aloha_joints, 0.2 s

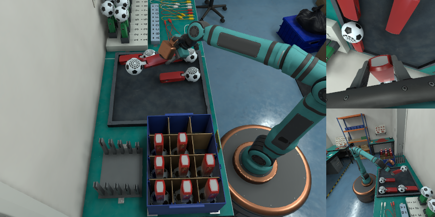R joints 37 -8 108 28 48 -82, 618 -321 173, 65 -5 -76, -39 84 -39, 48. Base. Camera 596 547 1014, 2 -55 -83, -100 -4 0
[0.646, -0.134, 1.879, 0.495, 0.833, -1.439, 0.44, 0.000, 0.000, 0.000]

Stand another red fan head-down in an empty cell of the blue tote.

[0.586, -0.237, 1.877, 0.404, 0.858, -1.667, 0.35, 0.000, 0.000, 0.000]
